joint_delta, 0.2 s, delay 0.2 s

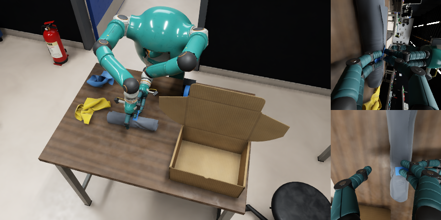R joints 134 30 -89 55 -79 88 53, 640 -1 77, 14 -7 -99, -99 -1 -14, 64, tips 0 -41 146, 12 40 147, -12 38 148. L joints 138 33 -116 124 -155 100 136, 560 5 70, 98 -1 -21, 21 0 98, 13, tips 0 14 144, 12 -17 147, -12 -15 147. Torso joints 352. Base. Camera 1329 351 1184, -58 -14 -80, -25 97 1

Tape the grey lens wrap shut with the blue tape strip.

R498502496512494494507503t500499500i500500500m500507500 L501500499498500498499522t500516503i500495499m500493499
